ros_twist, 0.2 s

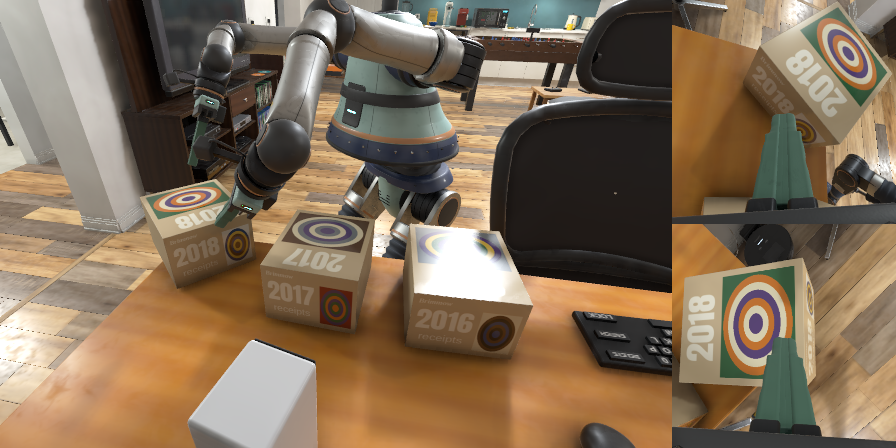R 545 -48 900, 46 26 -85, -6 -94 -33, 0. L 570 209 882, 24 -65 -72, -55 -71 45, 0. Camera 710 755 1203, -49 -70 -52, -83 56 2

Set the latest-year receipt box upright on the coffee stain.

right_twist: {linear: {x: 0.094, y: -0.124, z: -0.075}, angular: {x: -0.17, y: -0.14, z: 0.12}}
right_gripper: {position: 0.000}
left_twist: {linear: {x: 0.025, y: -0.079, z: -0.040}, angular: {x: -0.13, y: 0.19, z: 0.22}}
left_gripper: {position: 0.001}
